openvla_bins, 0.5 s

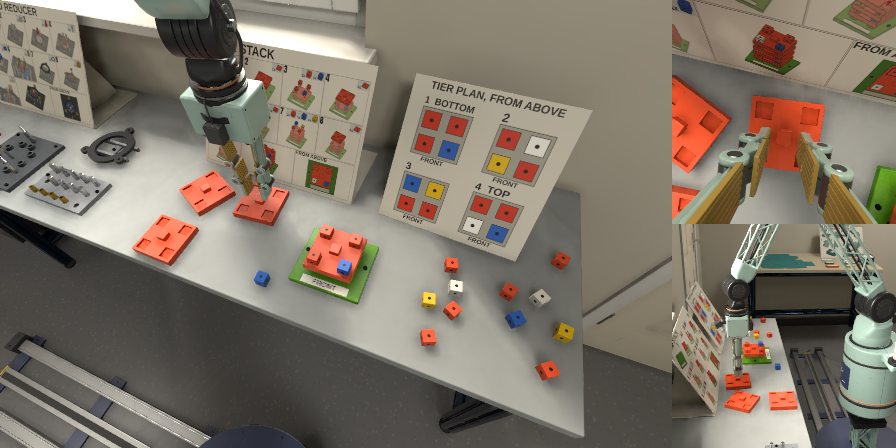R -180 -85 750, 4 59 81, 95 23 -22, 35. Camera 619, -4 -59 -81

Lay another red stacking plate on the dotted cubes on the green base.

129 138 142 127 128 128 18
